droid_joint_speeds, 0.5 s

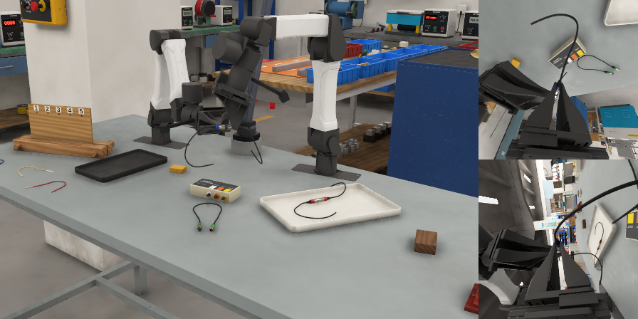R joints 53 16 138 -67 76 -95, 361 102 182, 38 92 5, 11 1 -99, 9. L joints 25 1 88 71 77 -29, 340 149 187, 20 -35 -92, 83 55 -3, 9. Camera 1588 839 564, -83 -45 -31, -48 88 1

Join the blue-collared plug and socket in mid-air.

[0.03, 0.00, 0.00, 0.01, 0.00, 0.01, 1.00, 0.00, 0.00, 0.00, 0.06, 0.02, 0.03, 1.00]
